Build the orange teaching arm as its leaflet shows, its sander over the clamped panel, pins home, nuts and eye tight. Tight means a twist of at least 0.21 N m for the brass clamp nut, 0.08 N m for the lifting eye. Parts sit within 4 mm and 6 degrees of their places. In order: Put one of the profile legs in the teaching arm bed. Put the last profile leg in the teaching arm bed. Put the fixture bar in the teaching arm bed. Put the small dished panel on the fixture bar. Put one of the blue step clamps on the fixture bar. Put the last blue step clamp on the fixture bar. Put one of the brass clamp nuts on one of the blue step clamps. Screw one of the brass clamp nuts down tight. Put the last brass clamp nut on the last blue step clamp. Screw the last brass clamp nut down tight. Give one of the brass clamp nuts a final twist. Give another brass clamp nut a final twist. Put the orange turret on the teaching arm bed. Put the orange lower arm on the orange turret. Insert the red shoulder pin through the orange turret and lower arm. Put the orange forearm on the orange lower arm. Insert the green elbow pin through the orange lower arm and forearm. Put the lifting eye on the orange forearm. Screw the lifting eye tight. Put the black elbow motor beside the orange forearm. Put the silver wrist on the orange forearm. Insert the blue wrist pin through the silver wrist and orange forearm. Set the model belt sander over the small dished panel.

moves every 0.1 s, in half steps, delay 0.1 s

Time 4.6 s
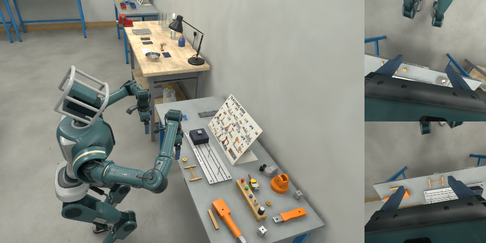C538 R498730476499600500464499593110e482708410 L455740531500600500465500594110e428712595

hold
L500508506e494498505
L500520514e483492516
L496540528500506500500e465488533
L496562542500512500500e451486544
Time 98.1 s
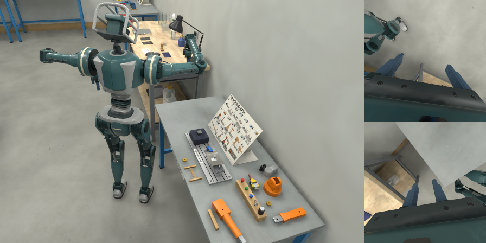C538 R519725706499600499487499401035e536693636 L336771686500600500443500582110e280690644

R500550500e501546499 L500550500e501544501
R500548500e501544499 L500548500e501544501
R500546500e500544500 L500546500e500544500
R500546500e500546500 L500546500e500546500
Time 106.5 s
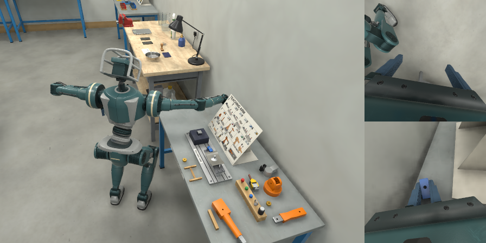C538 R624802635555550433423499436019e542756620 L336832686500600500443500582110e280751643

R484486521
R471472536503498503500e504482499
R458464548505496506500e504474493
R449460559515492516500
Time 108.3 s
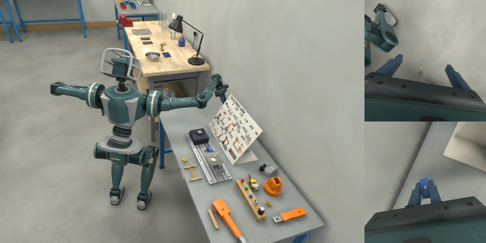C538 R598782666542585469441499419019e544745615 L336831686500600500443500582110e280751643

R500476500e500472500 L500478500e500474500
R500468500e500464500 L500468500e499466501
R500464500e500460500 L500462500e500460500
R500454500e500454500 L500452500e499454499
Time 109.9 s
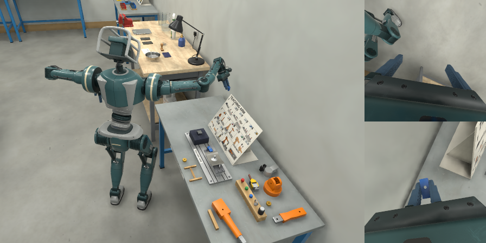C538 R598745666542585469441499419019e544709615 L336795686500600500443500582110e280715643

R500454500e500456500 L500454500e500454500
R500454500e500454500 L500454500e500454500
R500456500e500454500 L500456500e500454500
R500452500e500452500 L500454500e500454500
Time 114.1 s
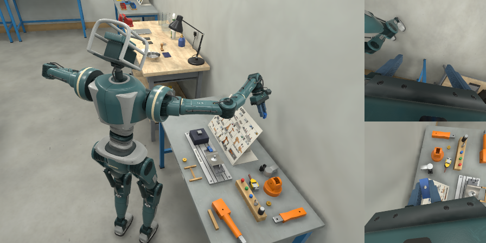C538 R627715536534585460425499434019e563677498 L376764614500600500463500593110e312683585

B480474488
B478471486
B476468484
B474466483
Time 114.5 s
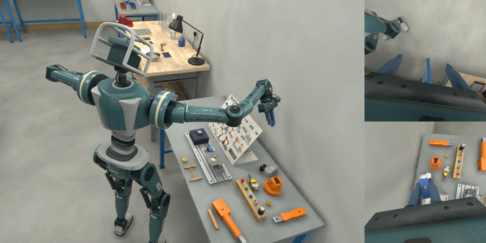C538 R634715517533585459422499437019e569677482 L386764604500600500467500594110e322683577

B472463482
B472462482
B471462481
B471462481
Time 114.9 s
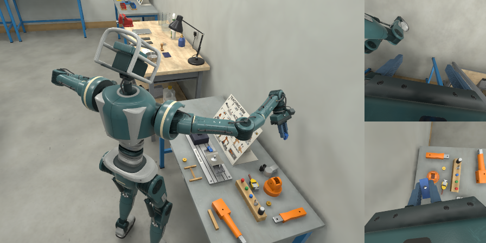C538 R644715490530585457419499441019e576677459 L401764590500600500472500596110e334683566

B471462481
B472463482
B473464482
B475466483
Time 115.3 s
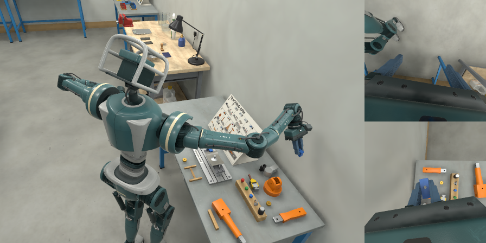C538 R652715461528585456416499446019e583677433 L415764574500600500477500597110e348683554

B477469485
B479472486
B481475488
B484479490
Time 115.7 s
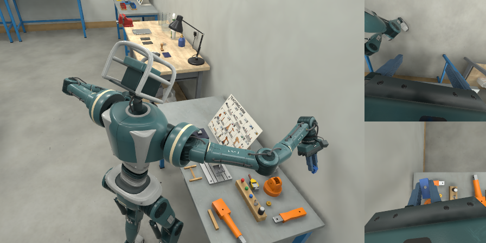C538 R659715433526585455413499450019e589677407 L427764558500600500482500598110e360683541

B488483492
B491488494
B494492496
hold
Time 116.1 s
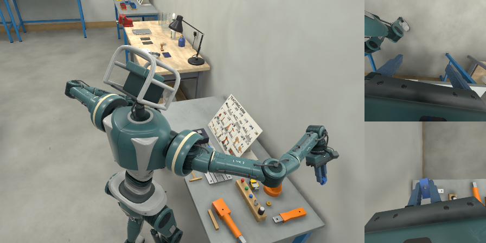C538 R661715422525585454412499452019e590677400 L432764552500600500484500599110e364683537

hold
hold
hold
hold
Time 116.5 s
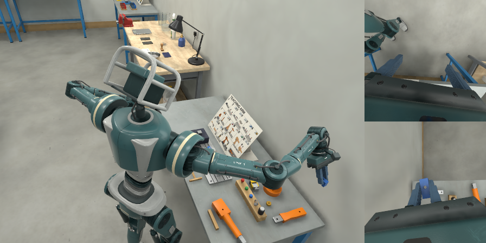C538 R661715421525585454412499452019e590677398 L433764551500600500484500599110e364683536

hold
hold
hold
R488506508
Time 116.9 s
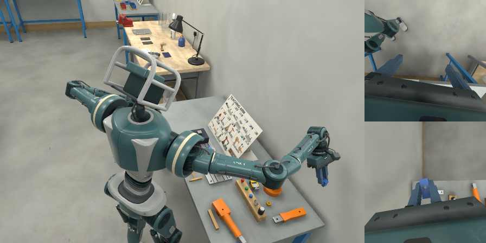C538 R661715421525585454412499452019e590677398 L433764551500600500484500599110e364683536

R474516522
R454528538
R438538551501502501500
R423546561501506501500
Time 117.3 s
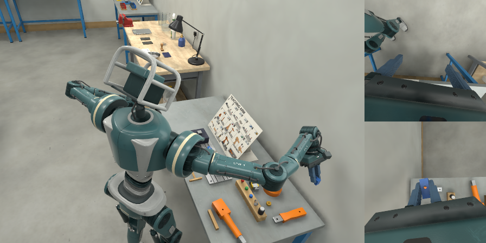C538 R654719426525585454412500452019e590678397 L433764551500600500484500599110e364683536

R414550570501506501500
R407554574501506501500
R407554574501506501500
R407554574500508503500e509514538
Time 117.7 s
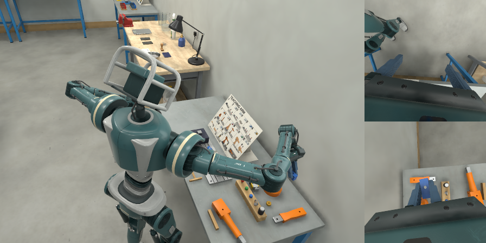C538 R634731442523585453410500456019e590682399 L433764551500600500484500599110e364683536

R409554575500508503500e509512544
R409554575501506501500
R407556574501506501500
R409554572501506501500
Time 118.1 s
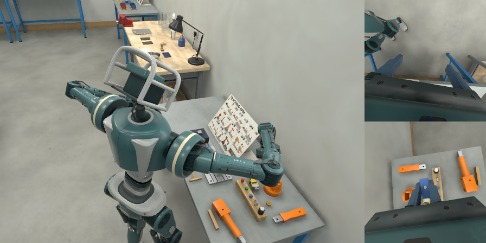C538 R617741456521585452409500460019e592685407 L433764551500600500484500599110e364683536

R409554572501506501500e501522571
R409554572501506501500e499506581
R409554572501506501500e495508585
R410552571501506501500e489510587
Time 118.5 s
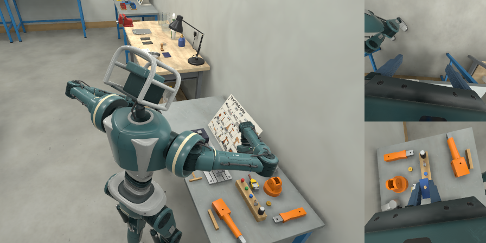C538 R596754472518585451407499464019e592689426 L433764551500600500484500599110e364683536

R409554572501506501500e480518596
R410556574500506500500e472528593
R413560568500506500500e465540588
R425560560501504501500
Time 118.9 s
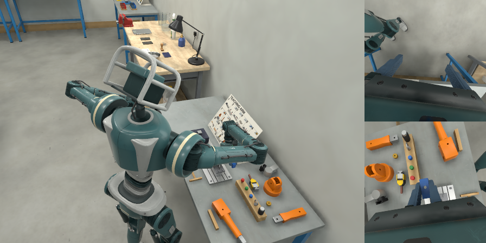C538 R579764486516585450405499468019e588693441 L433764551500600500484500599110e364683536

R438554551501504501500
R459544533
R478534518
R493520507
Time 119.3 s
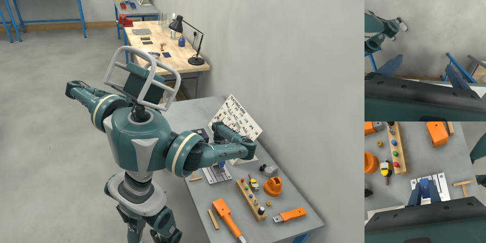C538 R568774494515585450405499470019e581701454 L433764551500600500484500599110e364683536

hold
hold
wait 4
R500502500500498500500
R501506501499496499500
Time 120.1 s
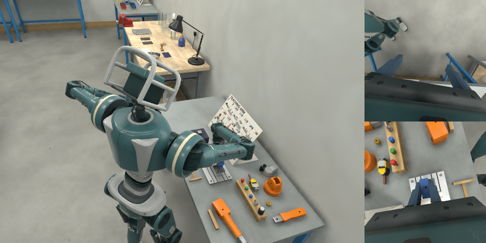C538 R568776495515586450405499470019e580702455 L433764551500600500484500599110e364683536

R500508503
R501510501
R500512500
R500512500
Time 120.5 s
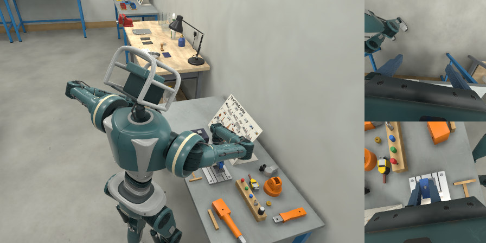C538 R568777495516585450405499468019e579703456 L433764551500600500484500599110e364683536

R500510500
R500510500
R500512500
R500512500
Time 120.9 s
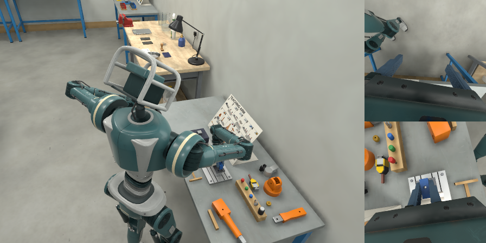C538 R568780495516585450405499468019e579704456 L433764551500600500484500599110e364683536

R500512500
R500510500
R500510500
R500510500
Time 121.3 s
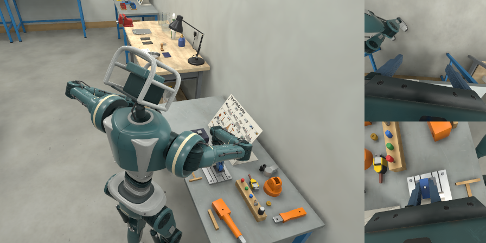C538 R568782495516585450405499468019e578705456 L433764551500600500484500599110e364683536

R500508500
hold
R500502500
hold
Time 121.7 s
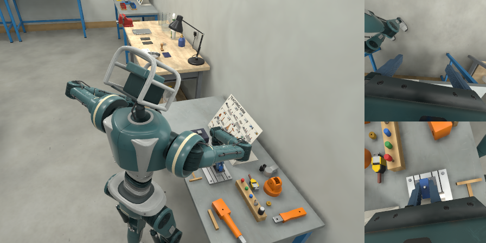C538 R568784495516585450405500468019e577706456 L433764551500600500484500599110e364683536

hold
R500502500499500501516
R500498500
R498486507
R494470517500500500517
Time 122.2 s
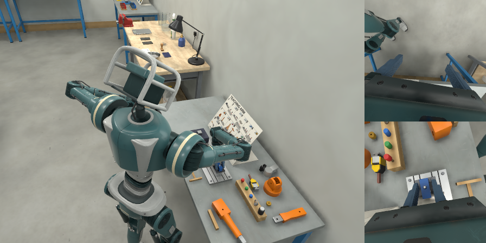C538 R568784495516585450405499468035e577706457 L433764551500600500484500599110e364683536

R488454528
R481444538503496503500e495470527
R465446547507478513500
R448460552509460524500
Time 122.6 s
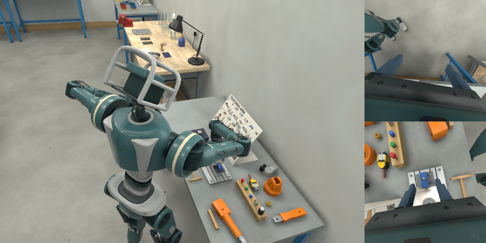C538 R565774502515586451406498466050e577702460 L433764551500600500484500599110e364683536

R435484550510448531500
R431504546510444531500
R428520538513444529500
R428530532515442527500
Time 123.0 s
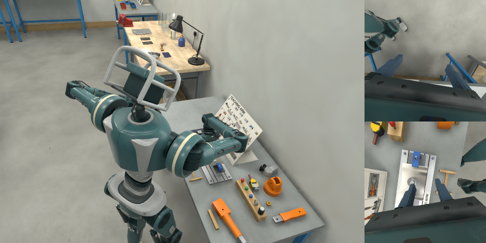C538 R551771512512592463427483434050e574701465 L433764551500600500484500599110e364683536

R431536529516440526500
R433538528516440523500
R431540526518440522500e483516511
R433544525518440519500
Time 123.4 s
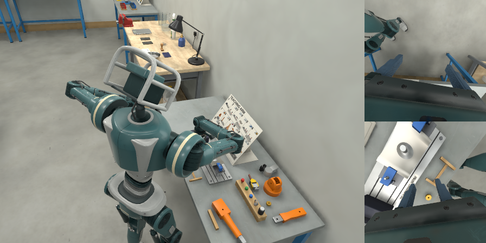C538 R537779518507597478465482408050e570705467 L433764551500600500484500599110e364683536

R434544526518438516500
R436546525518440513500
R441548522518446510500
R451548518515456508500
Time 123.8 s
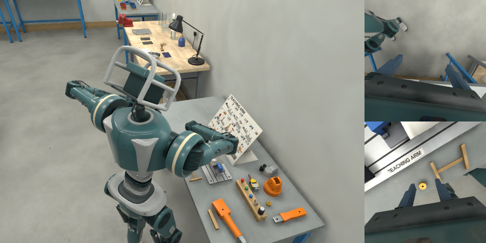C538 R523788523502600493509493401050e565709469 L433764551500600500484500599110e364683536

R466542513510472505500
R480532508506488503500
R493520504503496500500
hold
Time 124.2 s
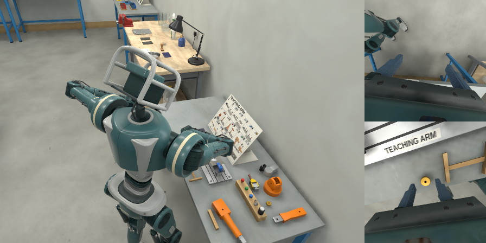C538 R517796526500600499527499404050e561714471 L433764551500600500484500599110e364683536

hold
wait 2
R499516499
R497530497
R497532497
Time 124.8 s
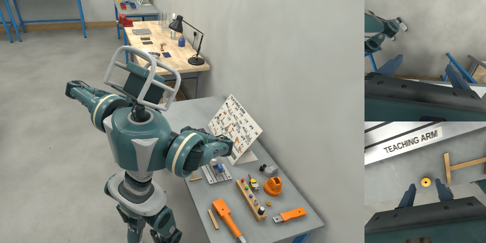C538 R517798526500600500527500404050e560715471 L433764551500600500484500599110e364683536

R501524499
hold
R500504500
hold
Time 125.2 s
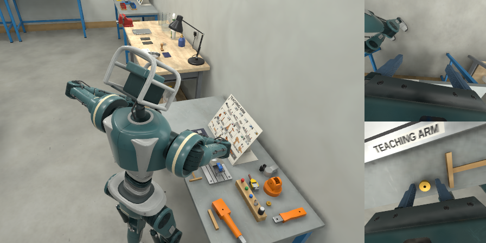C538 R516803525500600499527499404050e558718470 L433764551500600500484500599110e364683536

R500500500500502500460
R500500500500502500460
R500500500500500500460
R500500500500500500461
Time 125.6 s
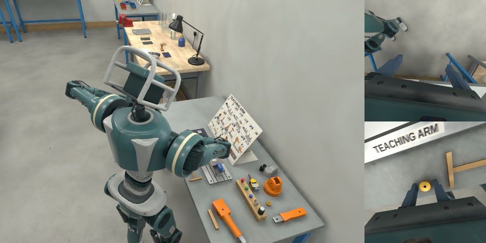C538 R516803525500600500526500404035e558718470 L433764551500600500484500599110e364683536

hold
hold
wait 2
R503486500
R506468500500496500500
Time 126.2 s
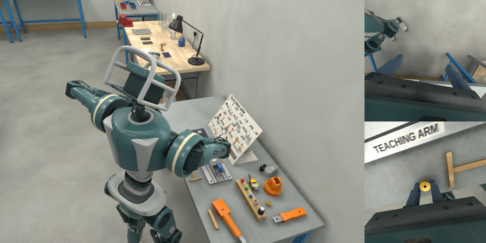C538 R516803525500600500526500404025e558718470 L433764551500600500484500599110e364683536

R518450505500482500500e527466502
R531442507500468500500e533456500
R548438510500454500500e538452494
R559438510500444500500
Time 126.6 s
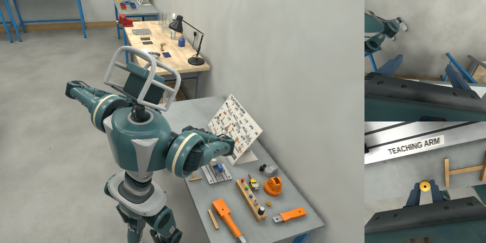C538 R520794526500600500538500407025e563712470 L433764551500600500484500599110e364683536

R565444510500440500500
R569448512500438500500
R570452511500440500500
R572454512500442500500
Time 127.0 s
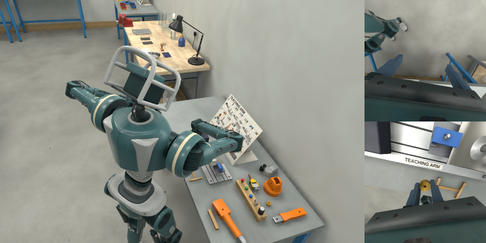C538 R533782528499600500572500431025e571703467 L433764551500600500484500599110e364683536

R569460512501444499500
R568464513500446497500
R560474512499458499500
R553486510500472500500
